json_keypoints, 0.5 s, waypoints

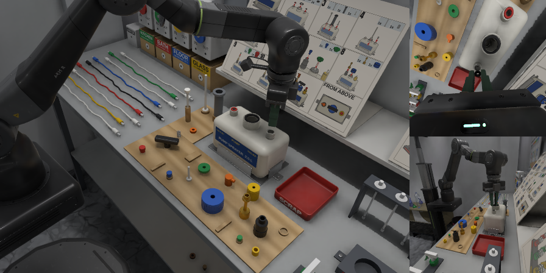R 604 -404 962, 0 0 -100, 89 46 0, 15. Base. Camera -50 -762 1510, 56 52 -65, 69 -73 1
{"arm": {"points": [603.6, -403.7, 1082.2, 588.5, -411.7, 962.2, 619.1, -395.6, 962.2]}, "base": [0.0, 0.0, 0.000]}

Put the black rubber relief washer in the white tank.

{"arm": {"points": [603.3, -403.0, 1052.7, 590.2, -409.5, 932.7, 616.1, -395.9, 932.7]}}
